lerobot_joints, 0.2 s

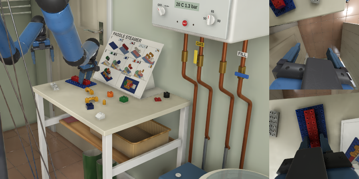R joints -27 35 56 16 -81 -56, 586 112 27, 5 33 -94, 99 -13 0, 40. L joints 20 21 96 1 -112 -145, 536 376 105, 8 1 -100, -81 59 -6, 94. Torso joints 678. Base. Camera -801 -1161 677, 78 52 -35, 56 -82 2
{"right_j1.pos": -27.2, "right_j2.pos": 35.1, "right_j3.pos": 56.4, "right_j4.pos": 15.8, "right_j5.pos": -80.6, "right_j6.pos": -56.3, "right_grip.pos": 43, "left_j1.pos": 19.8, "left_j2.pos": 21.0, "left_j3.pos": 95.8, "left_j4.pos": 0.9, "left_j5.pos": -112.1, "left_j6.pos": -145.2, "left_grip.pos": 100, "t1.pos": 678.3, "forward.pos": 0.0, "left.pos": 0.0, "turn_left.pos": 0.0}

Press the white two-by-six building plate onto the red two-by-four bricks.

{"right_j1.pos": -27.2, "right_j2.pos": 35.1, "right_j3.pos": 56.8, "right_j4.pos": 15.8, "right_j5.pos": -80.9, "right_j6.pos": -56.2, "right_grip.pos": 57, "left_j1.pos": 19.8, "left_j2.pos": 21.0, "left_j3.pos": 95.9, "left_j4.pos": 0.9, "left_j5.pos": -112.1, "left_j6.pos": -145.3, "left_grip.pos": 100, "t1.pos": 678.4, "forward.pos": 0.1, "left.pos": 0.0, "turn_left.pos": 0.0}
